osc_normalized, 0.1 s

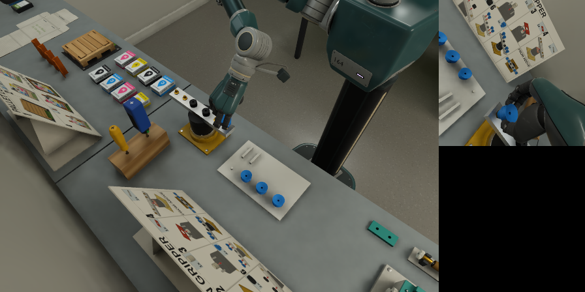R 462 -94 166, 10 -21 -97, 89 46 -1, 24, tips 16 27 124, 24 66 125, 5 65 124, -10 43 56, -22 42 51. Base. Camera 731 334 765, -28 -50 -82, -83 56 -6

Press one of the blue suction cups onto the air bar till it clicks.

[-0.004, -0.004, -0.008, 0.000, 0.000, 0.000, 0.82, 0.000, 0.000, 0.000, 0.000, 0.000, 0.000, 0.000, 0.000, 0.000, 0.000, 0.000, 0.000, 0.000, 0.000, 0.000, 0.000, 0.000, 0.000]
